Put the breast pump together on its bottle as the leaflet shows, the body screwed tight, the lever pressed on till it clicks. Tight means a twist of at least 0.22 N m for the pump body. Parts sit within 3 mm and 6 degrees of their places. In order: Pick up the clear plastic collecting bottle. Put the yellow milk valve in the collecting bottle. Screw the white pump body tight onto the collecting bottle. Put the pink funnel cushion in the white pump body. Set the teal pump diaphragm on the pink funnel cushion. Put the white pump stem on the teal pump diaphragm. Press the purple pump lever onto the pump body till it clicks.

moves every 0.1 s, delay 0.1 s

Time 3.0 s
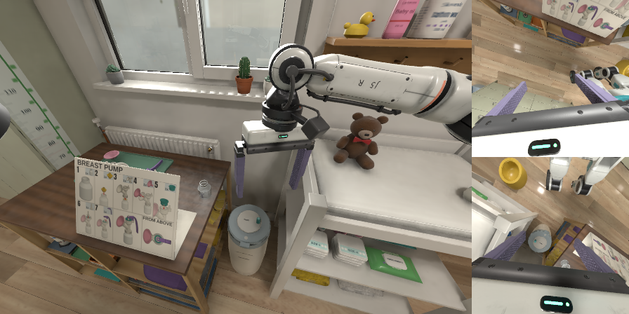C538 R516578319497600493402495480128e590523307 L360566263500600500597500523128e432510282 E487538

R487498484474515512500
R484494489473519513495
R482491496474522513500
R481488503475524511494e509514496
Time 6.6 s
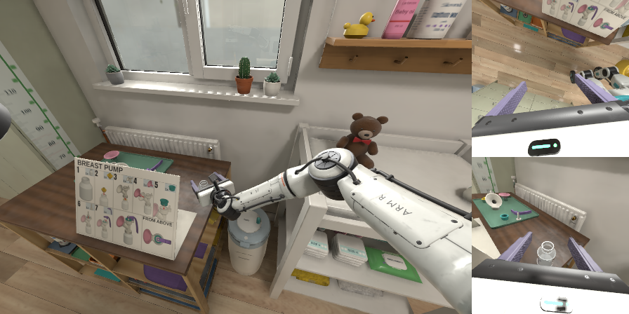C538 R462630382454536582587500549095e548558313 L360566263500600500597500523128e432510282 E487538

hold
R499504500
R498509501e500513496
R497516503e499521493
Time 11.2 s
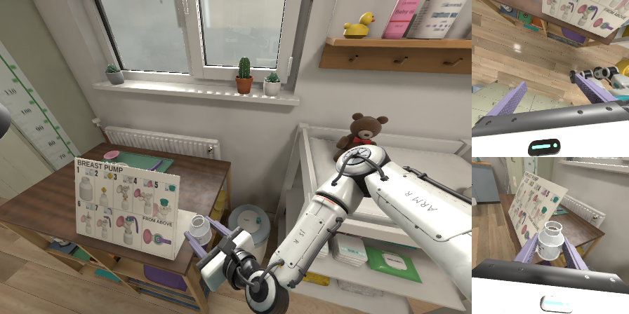C538 R464617313433539563568500573059e559557313 L360566263500600500597500523128e432510282 E487538

R450513462499479499500e468499499
R449514462499479499500e469500498
R449514462499479500500e468503495
R449514462499479500500e468502494
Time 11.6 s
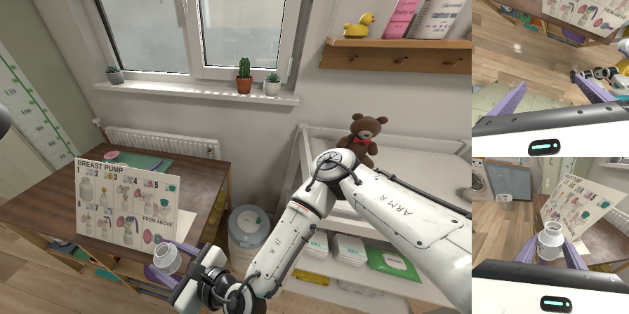C538 R445623298419540543546499589059e548558313 L360566263500600500597500523128e432510282 E487538

R449514462499478501500e468505491
R450513463500478502500
R453513464500480502500
R457512466500482502500
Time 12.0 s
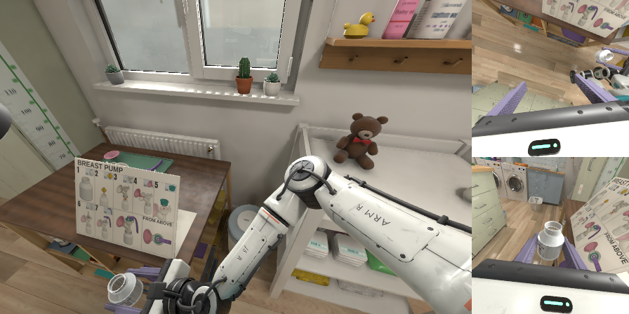C538 R419629279408538511511500599059e531563307 L360566263500600500597500523128e432510282 E487538

R468509475500486501500
R480506485500491501500
R490502494500495501500
hold
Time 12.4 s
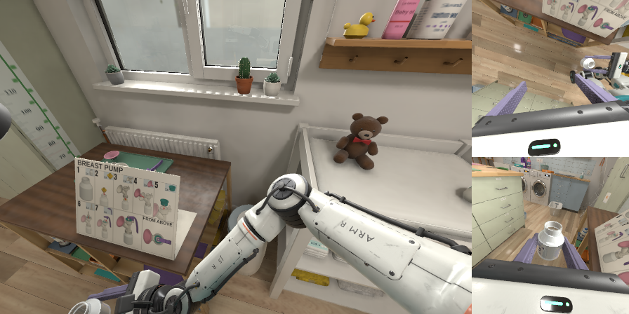C538 R407633270407536494494500600059e526568303 L360566263500600500597500523128e432510282 E487538

hold
hold
E502500
E517503
E545507
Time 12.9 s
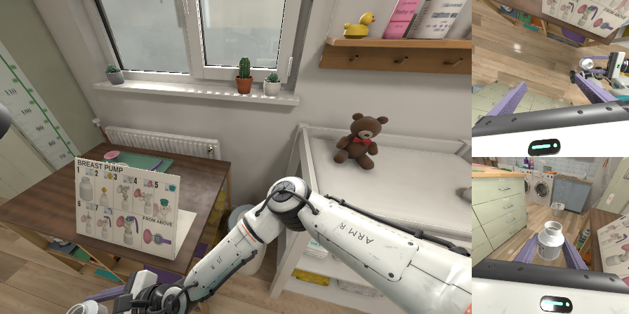C538 R406633270407536493492500600059e526568303 L361566263500600500597500523128e432510282 E487538

E579513
E608517
E626520
E629521
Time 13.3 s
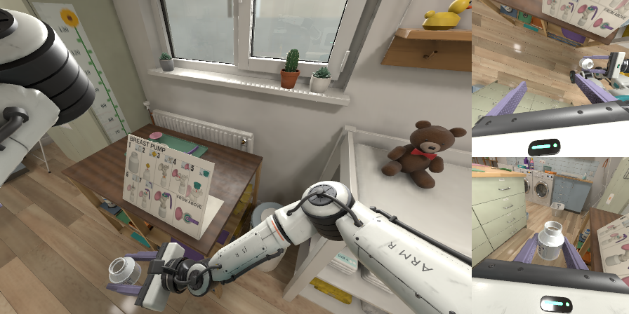C540 R422632294409536519521500598059e546567292 L376565301500600500600500495128e450509299 E503540

E616519
E589514
E554508
hold
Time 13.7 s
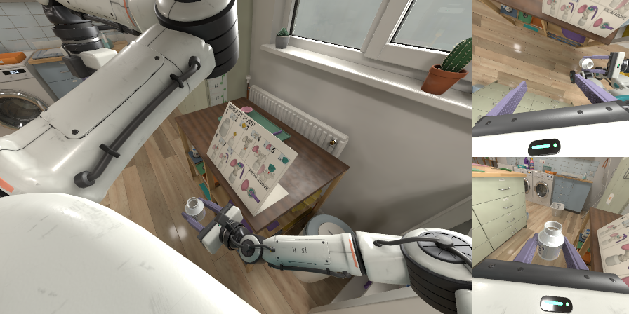C545 R464630324430536562567500575059e570566261 L427564353500600500584500446128e491507314 E533545

hold
hold
hold
hold
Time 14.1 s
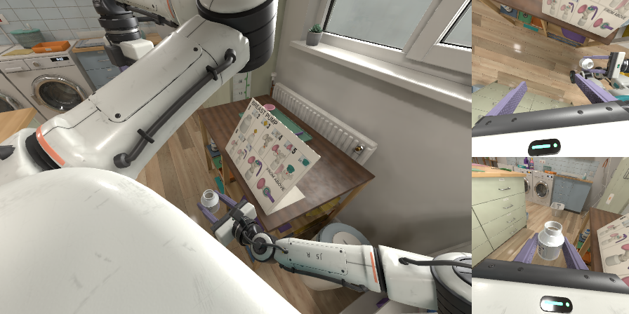C546 R472630327436536568573500568059e573565254 L438563359500600500579500438128e498507315 E538546

hold
L498498506501502504492
L495495514502505509483
L491491526503509517500
L488487536505513524475
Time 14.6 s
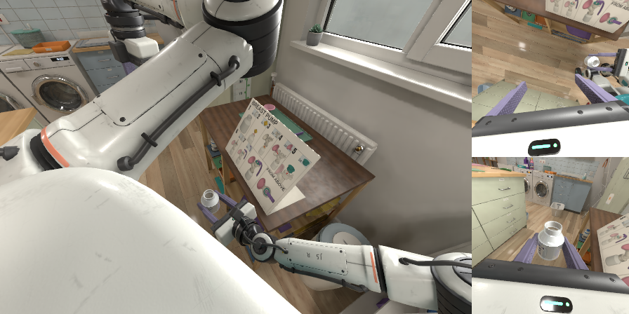C546 R472630327436536568573500568059e573565254 L437562363490599502575509434120e499509314 E538546

L488485542505515527500
L489484545504515528491
L489484547504515528500
L491483548504515528492
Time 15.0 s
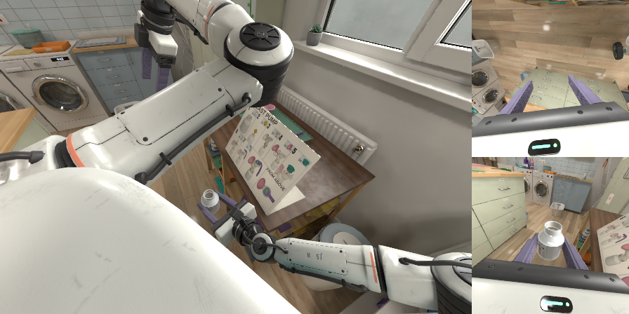C546 R472630327436536568573500568059e573565254 L432555382453587515548539422094e504519314 E538546

L493483548504515529500
L494483549504515529491
L495483550504514528500
L497483550504514528491
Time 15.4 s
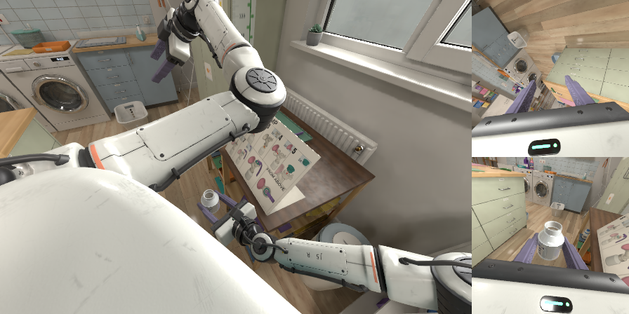C546 R472630327436536568573500568059e572565254 L429547404426558533508556417077e504533316 E538546

L500482549504515528500
L503481549504515528492
L507480549505515528500
L511480548505515528500
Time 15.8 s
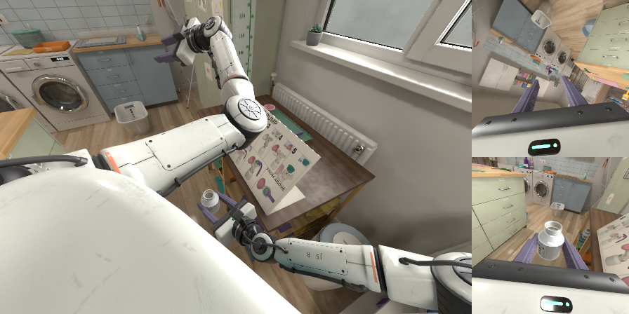C546 R472630327436536568573500568059e573565254 L430538429418517555461553425060e497550321 E538546

L515480546505516528500
L520480543505517527500
L526480540505518527500
L531480538505518527500
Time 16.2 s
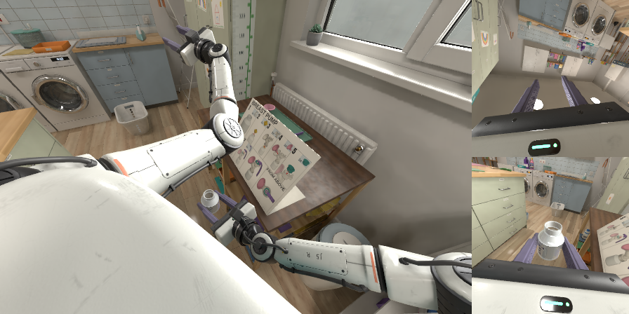C546 R472630327436536568573500568059e573565254 L440530448435481573425533442060e485562326 E538546

L536483534505519526500
L541485530504520525500
L546488525502521525500
L549490520501520525500
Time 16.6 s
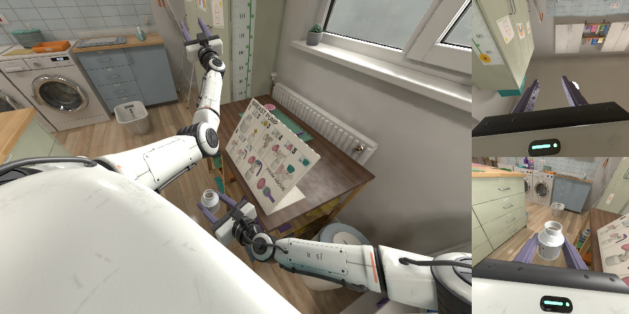C546 R472630327436536568573500568059e573565254 L458524462471458586405502469060e470568331 E538546

L551494515500520525500
L553496511499520525500
L554499505498519527500
L553500500498517528500
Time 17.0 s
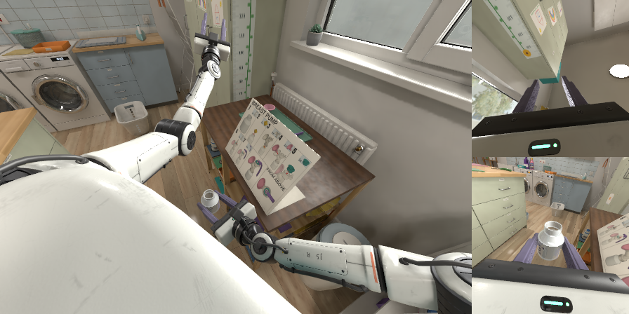C546 R472630327436536568573500568059e573565254 L482523467513457589407463496060e455566335 E538546

L548501495498514526500
L541501491499511525500
L538502487500510526500
L535505483501509527500
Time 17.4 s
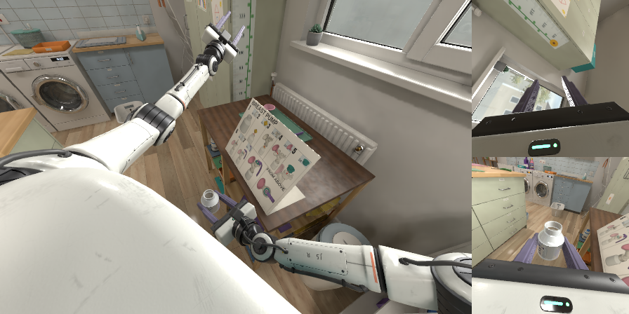C546 R472630327436536568573500568059e573565254 L501525464543471585429430512060e443557338 E538546

L534508479502508527500
L531514474503507530500
L528521469504506534500
L520528464505506536500
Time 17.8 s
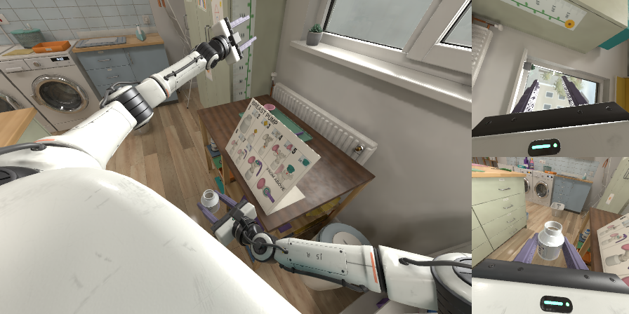C546 R472630327436536568573500568059e573565254 L513530456558488580463408513060e434550339 E538546

L513532460506505536500
L506534458506505536500
L502532455505506535500
L497530452504507533500
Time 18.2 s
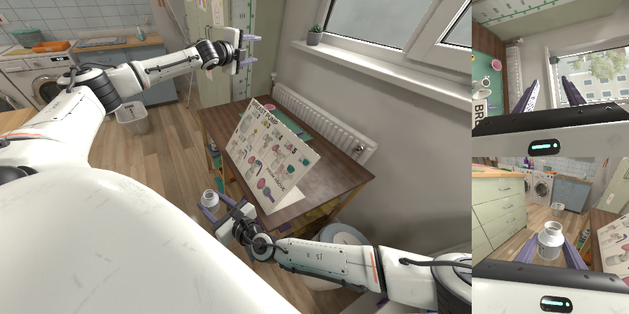C546 R472630327436536568573500568059e573565254 L518545439562515577518402505060e421539337 E538546

L495529450504508532500
L492526449503509531500
L490524447500509529500e482489490
L487524446497510527500e486488491
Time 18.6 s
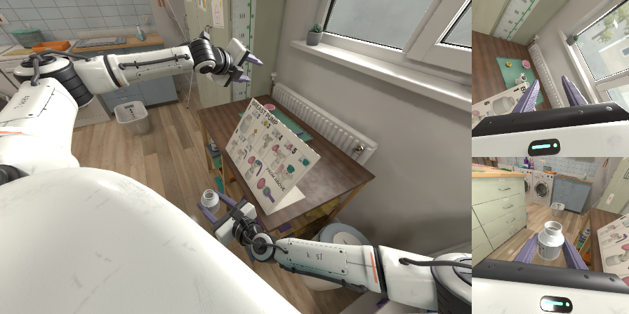C546 R472630327436536568573500568059e573566254 L513559414556544571565424496060e409532332 E538546

L484524446495510526500
L481524446491508524500
L479523446488507522500
L477522447484506520500
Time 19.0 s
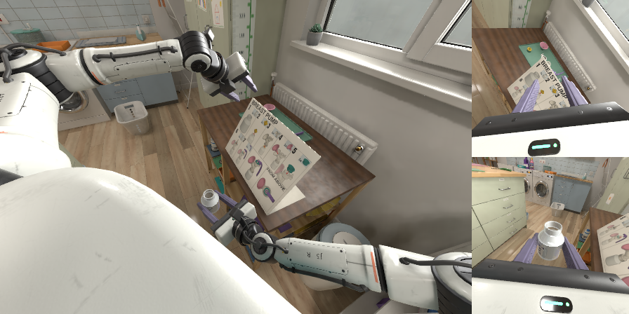C546 R472630327436536568573500568059e573565254 L504570390542570558588452494060e404529329 E538546

L475521447481503518500
L474518447479500516500
L473515448478497515500e504492502
L475510453478495513500
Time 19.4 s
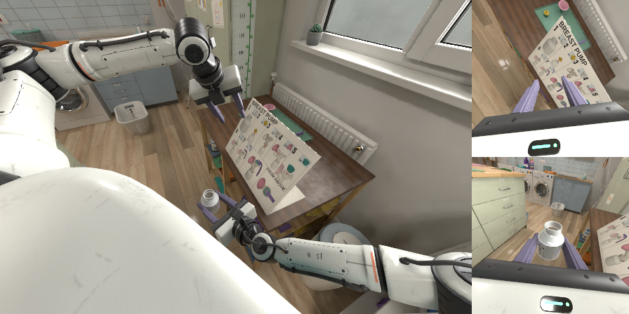C546 R472630327436536568573500568059e573565254 L493578370525590536596472503060e404528329 E538546

L479505459480493510500
L485502470485494507500
L491500481490496505500
L497499490494498503500
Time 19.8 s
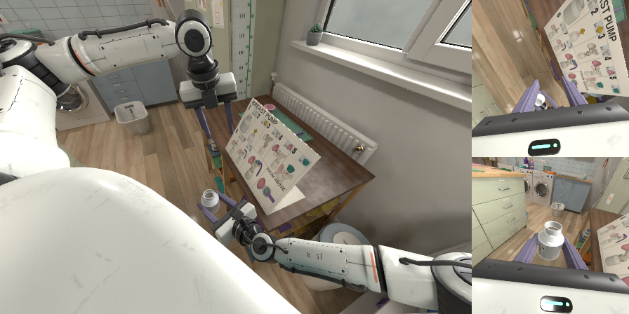C546 R472630327436536568573500568059e573565254 L484581354509599512598489517060e406526330 E538546

hold
hold
hold
B500500501
B500500505
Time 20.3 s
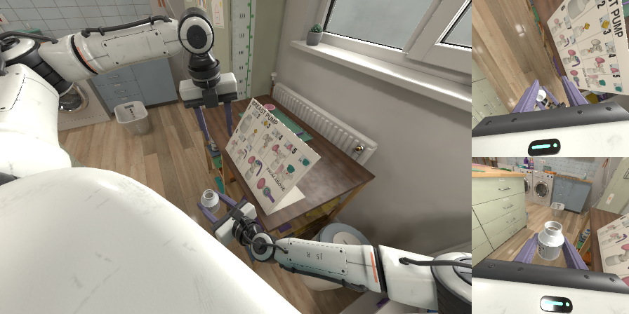C546 R472630327436536568573500568059e573565254 L484581353507599510598491518060e407526330 E538546

B500500513
B500500521
R499500500 L499500500 B500500527
B500500534
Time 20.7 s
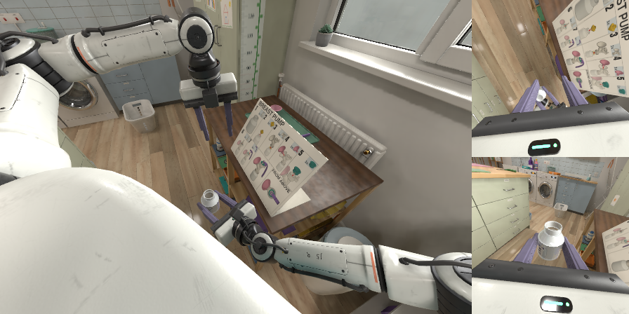C546 R472630327436536568573500568059e573565253 L484581353508599510598491518060e408526331 E538546

L499500500 B500500541
B500500547
R499500499 B500500553
B500500559
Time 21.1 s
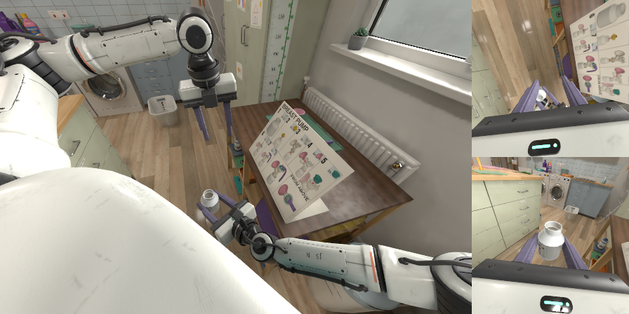C546 R472630327436536568573500568059e573565253 L484581353508599510598491518060e409526331 E538546

B500500564
L499500500 B500500568
B500500571
B500500575
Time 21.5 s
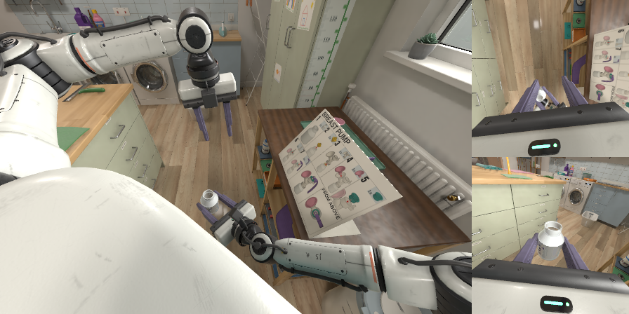C546 R472630327436536568573500568059e573565252 L484581353508599510598491518060e409526332 E538546

R500500500 B500500578
B500500579
B500500580
B500500581
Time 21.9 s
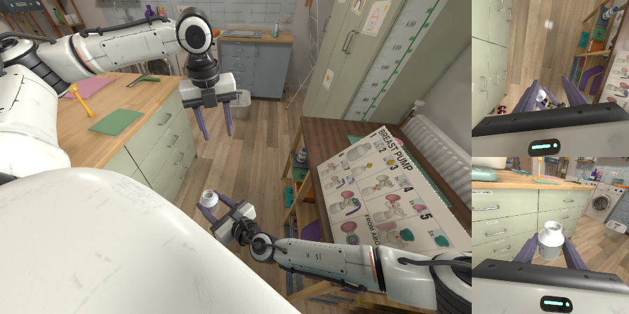C546 R472630327436536568573500568059e573565252 L484581353508599510598490518060e410526332 E538546

B500500582
B500500581
B500500579
B500500577
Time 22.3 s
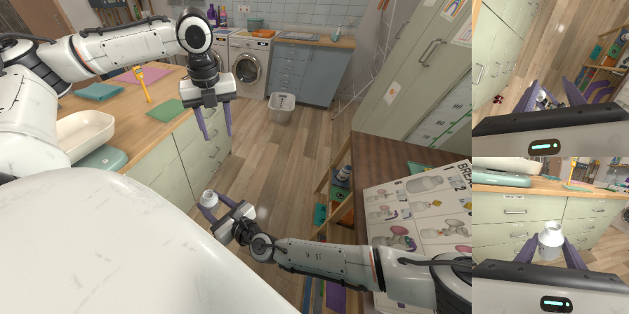C546 R472630327436536568573500568059e573565252 L484581353508599510598490518060e410526332 E538546

B500500574
B500500570
B500500567
B500500562
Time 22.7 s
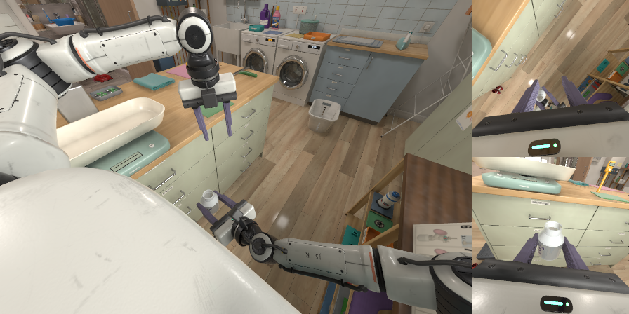C546 R472630327436536568573500568059e573565252 L484581353508599510598490518060e409526332 E538546

B500500557
B500500552
B500500546
B500500539
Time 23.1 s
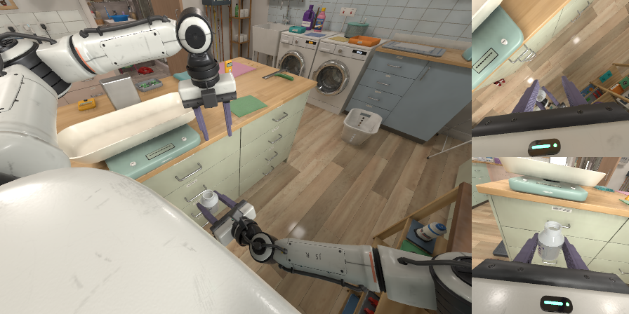C546 R472630327436536568573500568059e573565253 L484581353508599510598490518060e408526331 E538546

R501500500 L501500500 B500500532
B500500525
B500500518
B500500511
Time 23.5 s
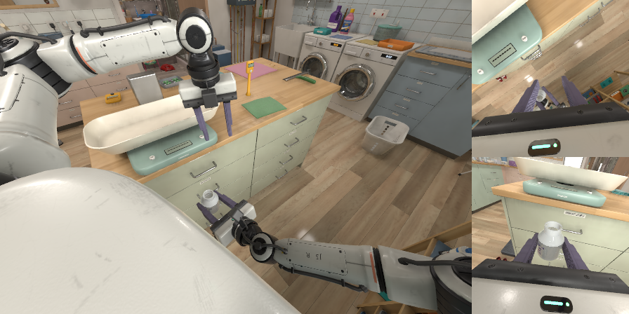C546 R472630327436536568573500568059e573565254 L484581353508599510598490518060e407526330 E538546

R501500500 L501500499
B503500500
L501500500 B508500499
B514500498
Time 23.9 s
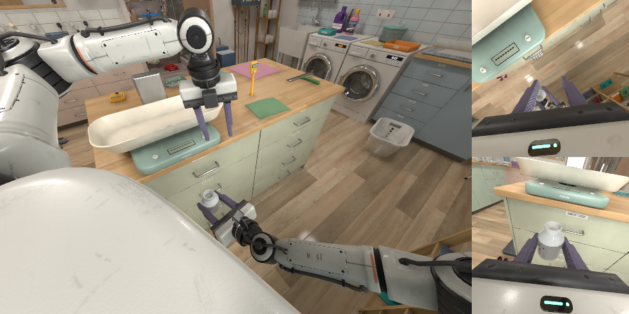C546 R472630327436536568573500568059e573565255 L484581353508599510598491518060e407526330 E538546

B520500498
B525500497
B529500496
B534500495
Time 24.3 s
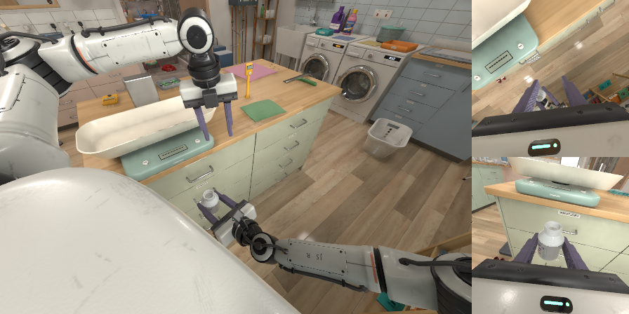C546 R472630327436536568573500568059e572565253 L484581353508599510598491518060e405526329 E538546

B539500495
B543500495
B547499494
B552499493
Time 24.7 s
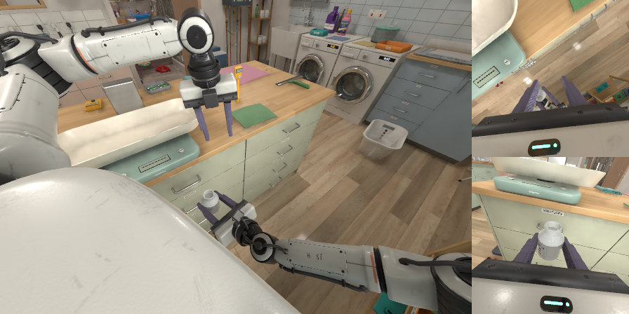C546 R472630327436536568573500568059e571565252 L484581353508599510598491518060e405526328 E538546

B556500492
B559500492
B561500492
B564499492
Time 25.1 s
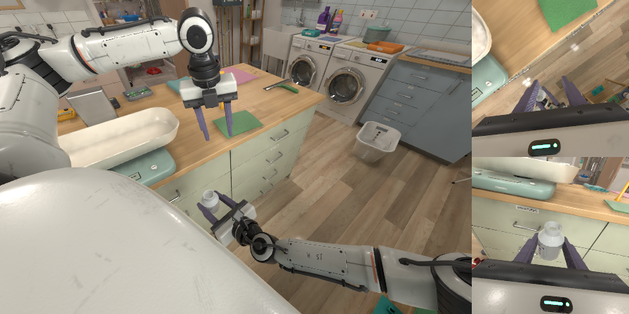C546 R472630327436536568573500568059e571565252 L484581353508599510598491518060e404526327 E538546

B566499491
B568499491
B570500491
B571500491
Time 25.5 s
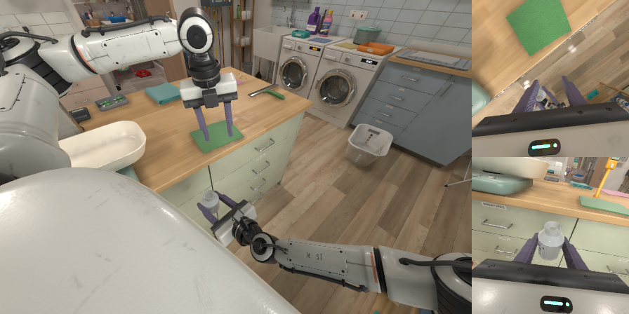C546 R472630327436536568573500568059e570565251 L484581353508599510598491518060e404526327 E538546

B572499490
B572499490
B572499490
B572500491
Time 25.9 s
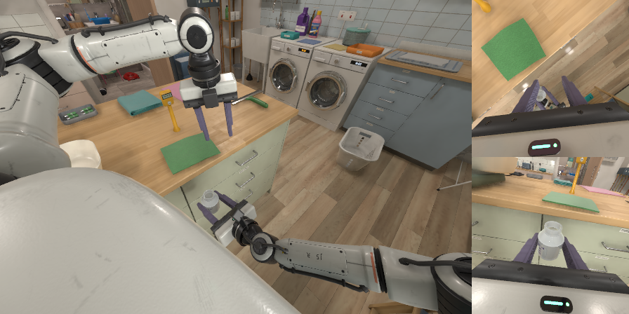C546 R472630327436536568573500568059e573565254 L484581353508599510598491518060e407526330 E538546

B571500491
B569499491
B567499491
B566499491
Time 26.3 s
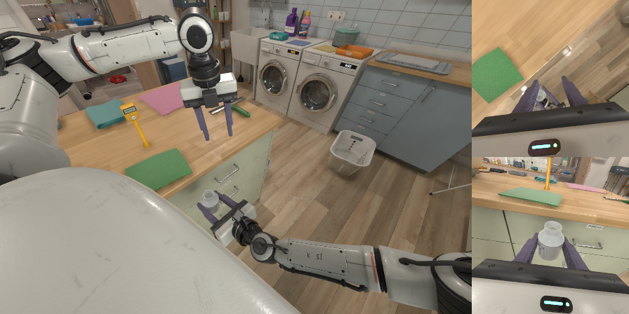C546 R472630327436536568573500568059e570565251 L484581353508599510598491518060e404526327 E538546

B563500491
B560500492
B557500493
B554499493
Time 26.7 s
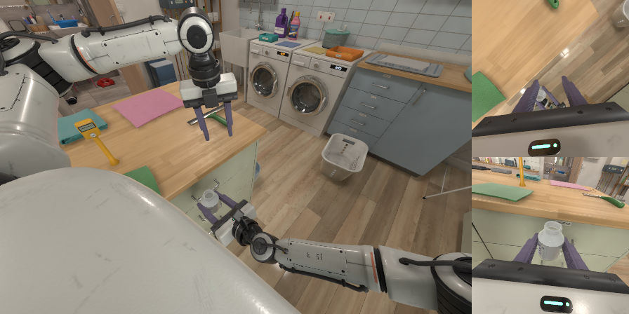C546 R472630327436536568573500568059e573565254 L484581353508599510598491518060e407526330 E538546

B550499493
B546500494
B542500495
B537500495
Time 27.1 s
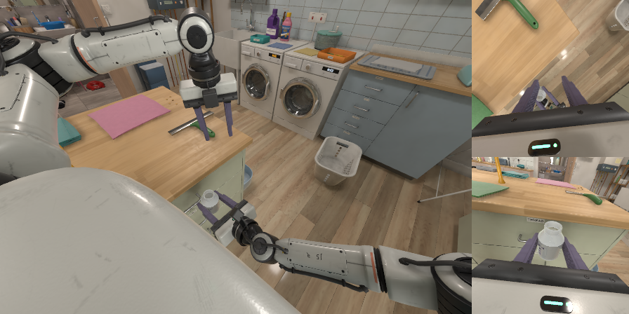C546 R472630327436536568573500568059e571565252 L484581353507599510598491518060e405526328 E538546

B532500495
B527500496
B523500497
B517500498
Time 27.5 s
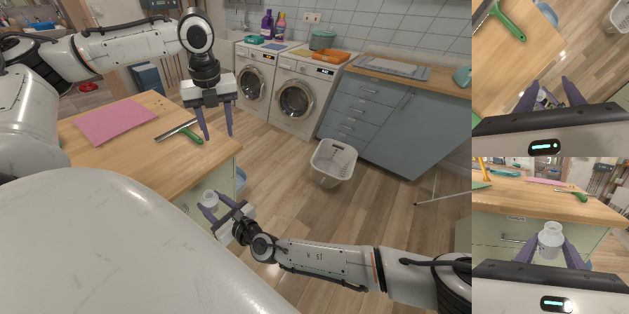C546 R472630327436536568573500568059e573565254 L484581353508599510598491518060e407526330 E538546

B512500499
B506500499
hold
hold
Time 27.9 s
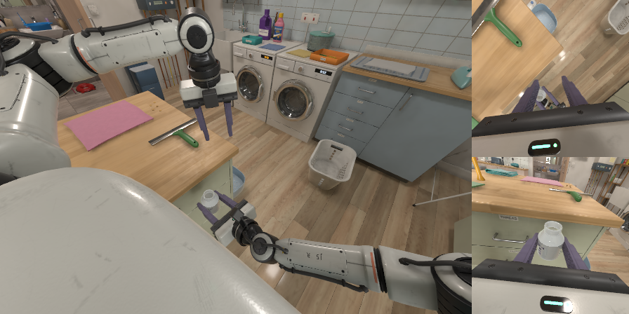C546 R472630327436536568573500568059e572565254 L484581353507599510598491518060e407526330 E538546

hold
B501500498
B502500494
B502500490
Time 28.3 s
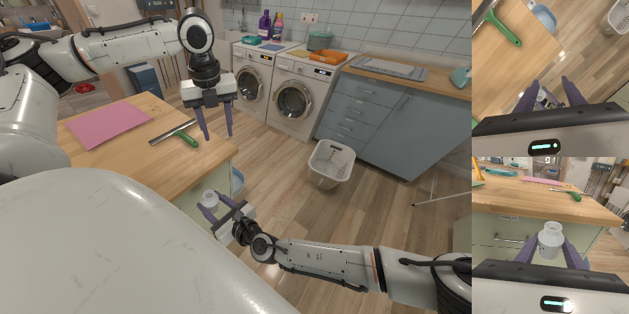C546 R472630327436536568573500568059e573565254 L484581353508599510598491518060e406526330 E538546

B502500485
B503500480
B504500476
R501500500 L501500500 B505500472
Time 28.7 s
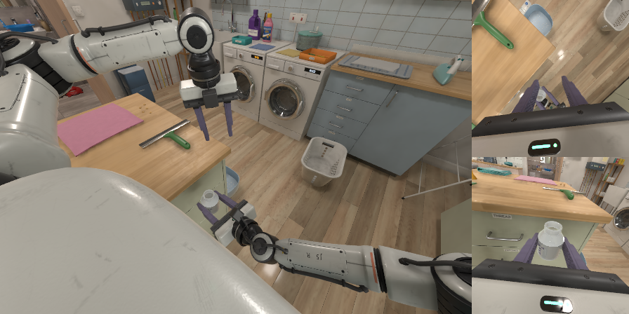C546 R472630327436536568573500568059e573565254 L484581353508599510598491518060e407526330 E538546

L501500500 B505500468
B506500464
B506500460
B507499456
